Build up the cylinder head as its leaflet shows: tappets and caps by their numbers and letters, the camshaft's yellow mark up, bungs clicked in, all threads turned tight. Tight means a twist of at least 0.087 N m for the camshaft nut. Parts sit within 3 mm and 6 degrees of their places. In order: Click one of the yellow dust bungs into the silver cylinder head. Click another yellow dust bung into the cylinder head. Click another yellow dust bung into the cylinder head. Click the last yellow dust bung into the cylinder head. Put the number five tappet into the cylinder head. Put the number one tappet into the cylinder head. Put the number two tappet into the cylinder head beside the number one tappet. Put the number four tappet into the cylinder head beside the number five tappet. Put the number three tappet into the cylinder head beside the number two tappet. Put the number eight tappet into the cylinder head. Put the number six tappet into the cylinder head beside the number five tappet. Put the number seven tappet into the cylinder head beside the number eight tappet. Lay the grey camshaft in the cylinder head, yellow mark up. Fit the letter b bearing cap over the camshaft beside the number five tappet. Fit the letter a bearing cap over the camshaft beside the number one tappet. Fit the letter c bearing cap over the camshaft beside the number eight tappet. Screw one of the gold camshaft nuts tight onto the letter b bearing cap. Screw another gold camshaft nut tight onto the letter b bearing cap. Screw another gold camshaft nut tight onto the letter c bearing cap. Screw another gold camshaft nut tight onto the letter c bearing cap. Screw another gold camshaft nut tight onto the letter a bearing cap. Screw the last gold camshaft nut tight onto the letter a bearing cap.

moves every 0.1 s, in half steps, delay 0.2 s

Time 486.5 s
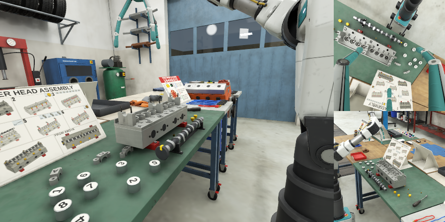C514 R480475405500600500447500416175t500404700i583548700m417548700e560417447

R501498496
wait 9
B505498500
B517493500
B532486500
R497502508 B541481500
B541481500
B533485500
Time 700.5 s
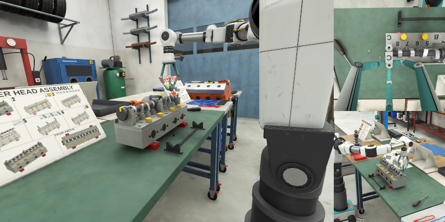C514 R504525496501600500413501450016t500485699i513507698m488507698e587457464

R502510497
R502512497
R501512498
R501512496
R501510496
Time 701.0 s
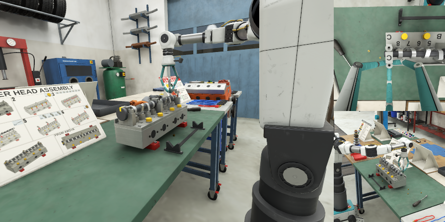C514 R504528496502600500413501450016t500485698i513507699m488507698e586456464

R501510496
R501510498
R501512498
R501512498
R501508496
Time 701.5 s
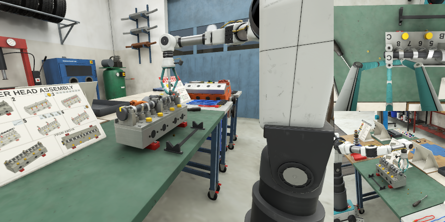C514 R504531496502600500413501450016t500485698i513507699m488507698e586457464

hold
R501498496
hold
hold
Rt500506498i492492496m502500499
Rt500502500i498498499m501500500
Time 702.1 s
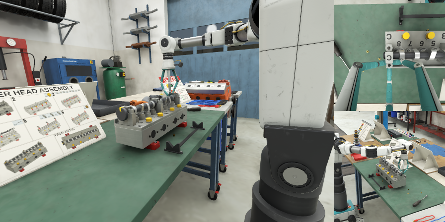C514 R504533496502600500413501450016t500485698i513507699m488507698e586458464

Rt500499500i501500500m499500500
Rt500499500i501501500m499501500
Rt500498500i501500500m498501500
hold
R501492496
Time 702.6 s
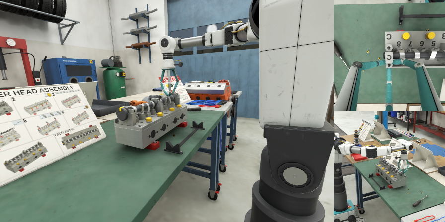C514 R504533496502600500413501450020t500483699i515508699m487507698e586458464

R501472498
R499452502500494500500
R490442512500472500500
R482450524500446500500t500501500
R478464531500424500500t500499500i501501500m498501500
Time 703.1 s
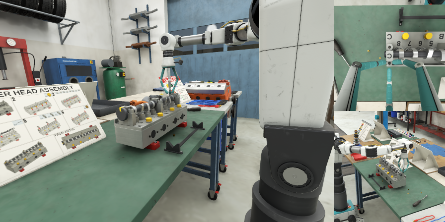C514 R504529497502600500414501448021t500482699i515508699m486508698e586457464

R479476529500412500500m498502501
R481482526499408502500i502502501m498502501
R483486522499406502500t500499501m498501501
R485488523500404500500
R484490521502404501500e469498499
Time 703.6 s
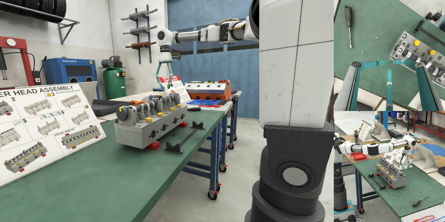C514 R499522503501600500456500410025t500481699i517509699m484510699e580455464

R484488521502404501500e468494498
R484490521501404503500
R486490522499404502500
R486490522500404500500
R484490521500404500500
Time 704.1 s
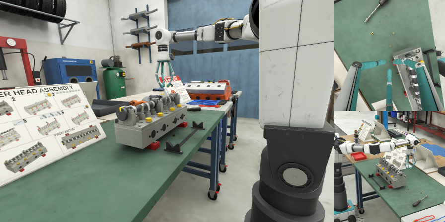C514 R496521509500600500526500403026t500480700i517510700m483510700e573454464

R484490521502404501500
R483490522502404501500
R485490523502406501500
R481488526502408501500
R481488526502416501500
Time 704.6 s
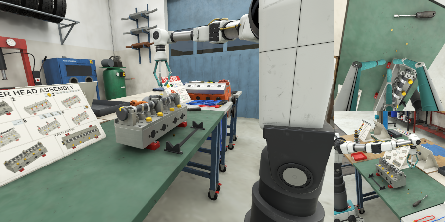C514 R492519514500600499583499444026t500480700i517510700m483510700e566454463

R483490522500432500500
R487492516500450500500
R495494508500472500500
hold
hold
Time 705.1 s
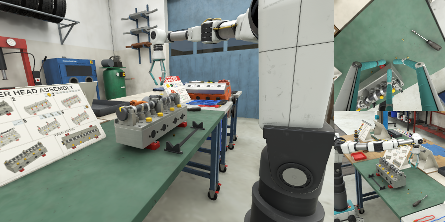C514 R488518520500600499600500493026t500480700i517510700m483510700e556454461

R501496496502500501500
hold
hold
B500499500
B502491500
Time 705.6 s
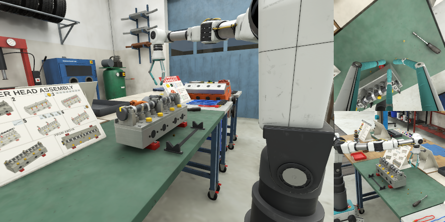C514 R488518520500600499600500496026t500480700i517510700m483510700e555454461

B504478500
B507464500
B508453500
B510447499
B510447499
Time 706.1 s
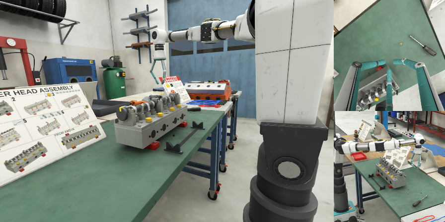C514 R491517529500600500600500496026t500480700i517510700m483510700e558455469

B509453499
B507463500
B505476500
hold
hold
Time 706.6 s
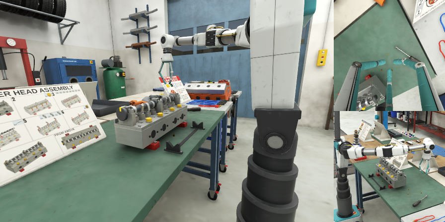C514 R503519555499600499600501496026t500480700i517510700m483510700e569455493

hold
hold
hold
hold
hold
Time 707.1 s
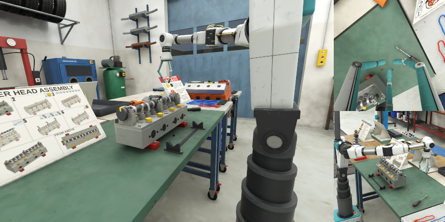C514 R501517553500600500600500496026t500480700i517510700m483510700e569454494

hold
hold
hold
hold
hold
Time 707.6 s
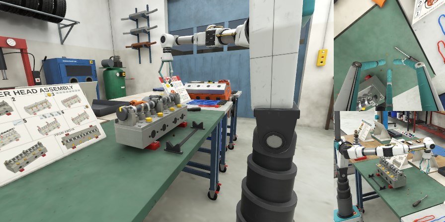C514 R502518554500600499600500496026t500480700i517510700m483510700e569454495

hold
hold
hold
R503496495
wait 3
R503520492500498500500t500503500i497498500m503499500
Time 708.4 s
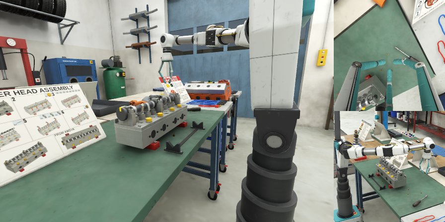C514 R502518554500600500600500496026t500480700i517510700m483510700e570454495

R503548488500494500500t500504499i495497499m504498499
R502588482500488500500t500509497i489494496m510494496
R500618478500484500500t500501500i499500500m501499500
R499640473500478500500i503502501
R499648473502476501500i505503502
R500646474502476501500
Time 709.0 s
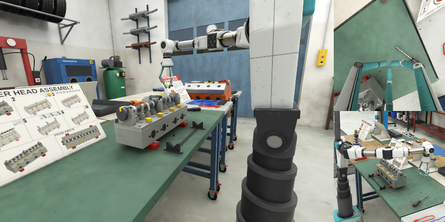C514 R502530552500600500600500501010t500487698i509505697m490506697e573460496

R501638477502480501500
R502612482500486500500
R500580488
R500542493
hold
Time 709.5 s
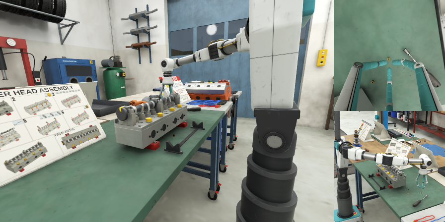C514 R502561548501600500599499517019t500484699i514508699m486508699e575473497

hold
hold
hold
hold
R501496498
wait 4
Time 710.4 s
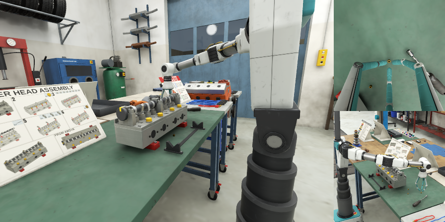C514 R502567548500600500598500518019t500484699i514508699m486508699e574476497

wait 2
R499510497502496501500
R499526497501492503500
R499536497
R501534498
R499522497
hold
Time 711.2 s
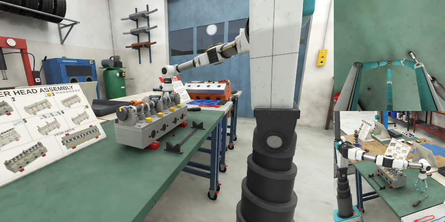C514 R501572548499600500598501521019t500484699i514508699m486508699e574478497

R501500496
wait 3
Rt500503500i498499500m502499500
Rt500505500i496498500m504498500
R502498497t500505500
Rt500505500i496498500m504498500
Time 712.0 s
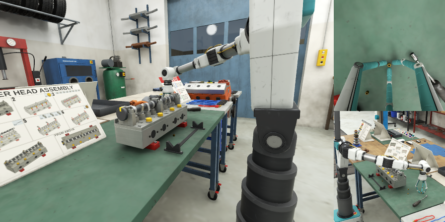C514 R501574548499600500598501521018t500485700i514508699m487508699e573479496

Rt500505500i496498500m504498500
Rt500505500i496497500m504498500
Rt500502499i497498499m503498499
Rt500506497i492495496m508495496
Rt500509495i488492494m513492494
Rm512493495
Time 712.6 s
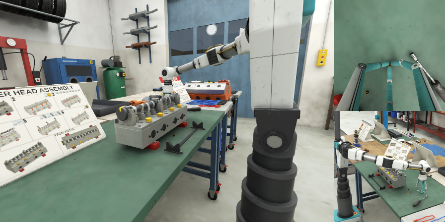C514 R501574548499600500598501521007t500491700i509506700m491505700e573479496

R501496496t500509497i489493495
hold
hold
R501470496
R502442494500496500500
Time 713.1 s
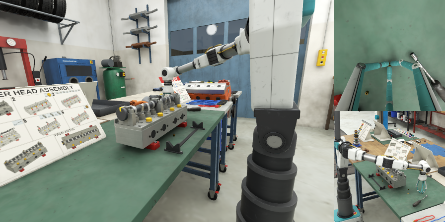C514 R501574548499600500598501521005t500492699i508505699m492505699e573480496

R500398486500482500500
R499370473500466500500e523438505
R496354447501444498500
R492356421501428498500
R491374396501414498500
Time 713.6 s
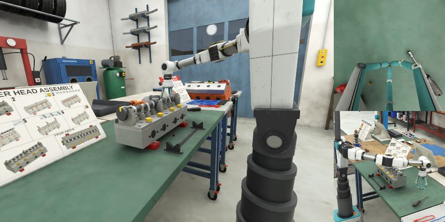C514 R501561546499600500595501530005t500492699i508505699m492505699e577473498

R489392378498408499500
R488414368498404499500
R486428364498402499500
R487444363498402499500
R485452361498402499500
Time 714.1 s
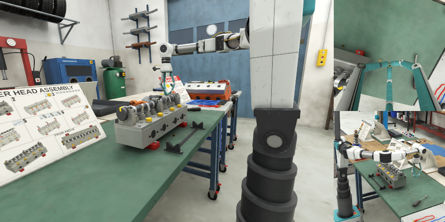C514 R499535525499600501561500579005t500492699i508505699m492505699e585461498

R487462360498402499500e491484499
R486466357498400499500
R485470354498400499500
R486472350498402499500
R485472344498404499500
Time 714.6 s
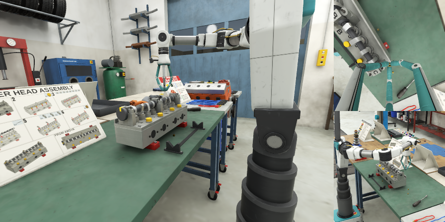C514 R496525496499600500492500600005t500492699i508505699m492505699e585457498

R485474337498408499500e444486490
R485478337498416499500e435484486
R486484345498428499500t500508497i489494495e433484482
R488496375498446499500e441494485
R491506411498464499500e456500488
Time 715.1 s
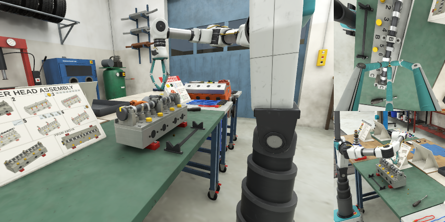C514 R492520463500600500429500570005t500492699i508505699m492505699e574454496

R497508450
R501504477500492500500
hold
R501498498499500502500
hold
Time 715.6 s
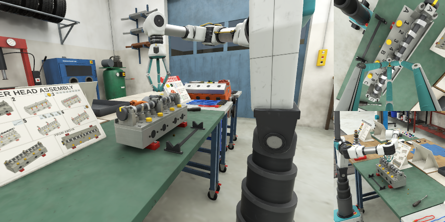C514 R490520445501600500413501549005t500492699i508505699m492505699e565452493

hold
hold
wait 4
R499500497
hold
hold
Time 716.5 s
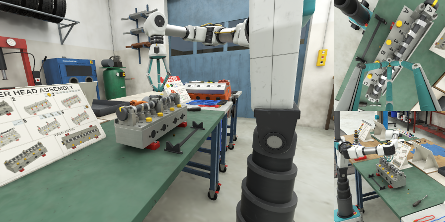C514 R490520445500600499413500549005t500492699i508505699m492505699e565453493

hold
R501512496503500499500
R503526495
R503534495i489494496m512493495
R502530497
R502518497
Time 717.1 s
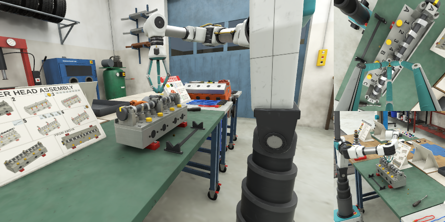C514 R490523445500600500413500549005t500492699i508505699m492505699e564453493

hold
hold
hold
hold
R499504497
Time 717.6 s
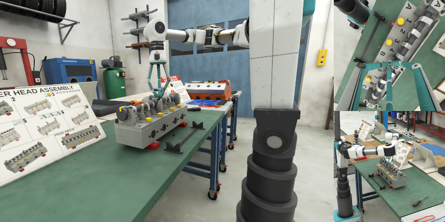C514 R491527445500600500413500549005t500492699i508506699m492505699e564455494

R499508497
R499512497
R501512498
R502512497
R502512497
R501510496
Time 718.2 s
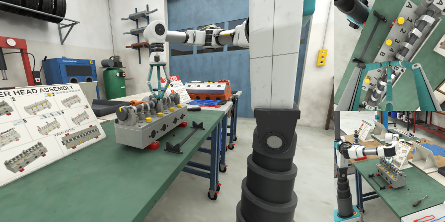C514 R490529445500600500413500549005t500492699i508506699m492505699e564456494

R499498497
Rt500507498m513493494
hold
hold
R502498497
